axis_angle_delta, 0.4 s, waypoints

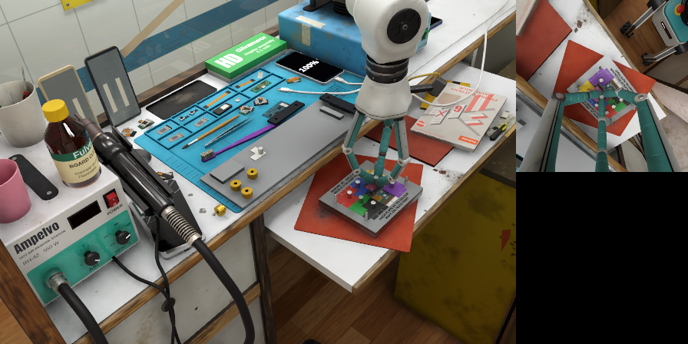R 579 -64 760, 0 -1 -100, -34 94 -1, 4, tips 0 -8 199, 7 4 199, -8 5 199. Base. Camera 235 498 1339, 57 -49 -65, -70 -71 -8

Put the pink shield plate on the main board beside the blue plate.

position: -0.1 0.0 -1.5; rotation: 0.54 -0.06 -0.84 3.0; gripper: 0.0; thumb: 0.0 0.8 -0.3; index: -1.3 -0.7 -0.5; middle: 1.2 -0.6 -0.5
base: 0.0 0.0 0.0
